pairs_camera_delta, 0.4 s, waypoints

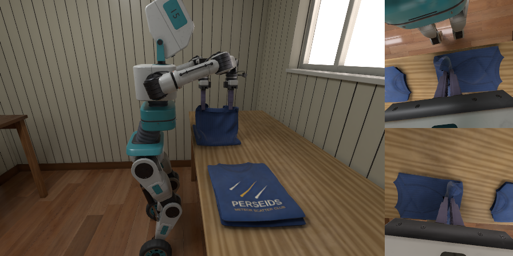R 237 -128 1180, 1 97 25, 5 25 -97, 8. L 66 -126 1172, 1 97 26, -5 -26 97, 7. Base. Camera 507, 0 -94 -35

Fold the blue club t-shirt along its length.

R: position x=+0 y=+1 z=-5 rotation rx=+0.0 ry=+0.5 rz=+0.2 grip=-1 | L: position x=+0 y=+0 z=-3 rotation rx=-0.5 ry=+0.5 rz=+0.1 grip=-1 | base forward=+0 left=+0 turn_left=+1.0
